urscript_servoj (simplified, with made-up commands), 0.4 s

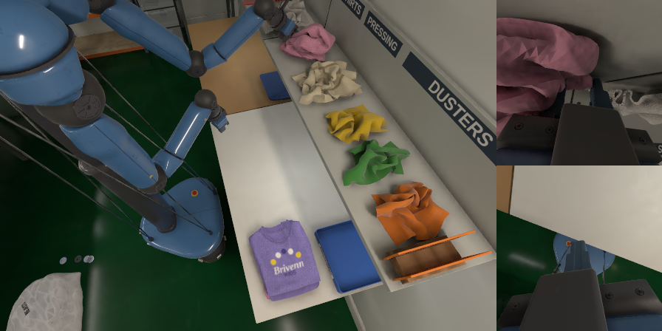R joints -43 -3 115 2 -97 13, 354 51 201, 16 20 -97, 52 -85 -9, 0. L joints 1 33 94 -11 -81 -165, 740 272 421, 70 21 -68, -32 95 -4, 37. Torso joints 831. Base. Camera 334 -628 1002, 9 50 -86, 97 -23 -3
right: servoj([-0.7505, -0.0532, 2.0110, 0.0362, -1.6980, 0.2240])
right: rq_move(255)
left: servoj([0.0207, 0.5738, 1.6442, -0.1975, -1.4168, -2.8739])
left: rq_move(154)
set_torso([0.831])
set_base([0.000, 0.000, 0.0000])

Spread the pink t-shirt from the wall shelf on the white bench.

right: servoj([-0.7502, -0.0514, 2.0096, 0.0364, -1.6987, 0.2237])
left: servoj([0.0225, 0.5713, 1.6409, -0.1963, -1.4111, -2.8742])
left: rq_move(167)
